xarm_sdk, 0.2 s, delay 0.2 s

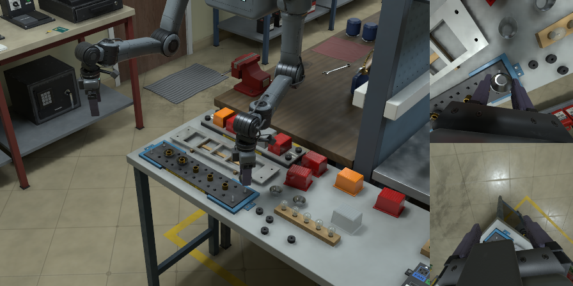R 540 -246 208, 0 0 -100, -63 -78 0, 94. L 370 337 87, 0 0 -100, 64 77 0, 44. Base. Camera 1418 1213 1154, -59 -58 -56, -69 72 -1
right.set_servo_cartesian([540.1, -245.7, 207.6, 179.8, -0.1, -38.7])
right.set_gripper_position(850)
left.set_servo_cartesian([370.3, 336.7, 86.7, 179.9, -0.2, 140.0])
left.set_gripper_position(395)
base.move(0.0, 0.0, 0.0)

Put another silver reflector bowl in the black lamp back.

right.set_servo_cartesian([540.1, -245.7, 207.6, 179.9, -0.1, -38.8])
left.set_servo_cartesian([396.3, 240.7, 82.8, 180.0, 0.1, 140.0])
left.set_gripper_position(386)
